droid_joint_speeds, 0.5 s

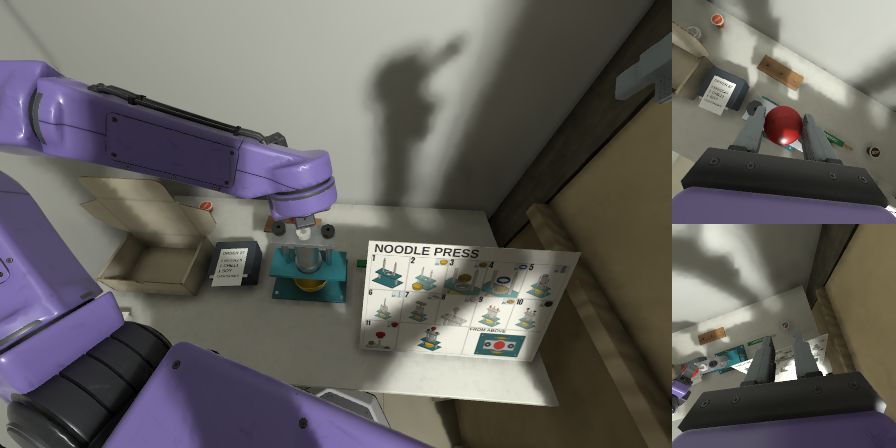R joints 156 42 66 90 83 108 3, 499 -199 575, 50 5 -87, 11 -99 0, 28. L joints 154 43 48 137 67 95 86, 411 205 313, 44 32 -84, 58 -81 0, 50. Torso joints 744. Base. Camera 121 25 693, 58 20 -79, 33 -94 0

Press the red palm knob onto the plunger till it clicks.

[0.00, 0.00, 0.00, 0.00, 0.00, 0.00, 0.00, 0.71, -0.06, -0.01, -0.03, 0.02, -0.06, -0.04, 0.07, 0.57, 0.000, 0.000, 0.000, 0.000]
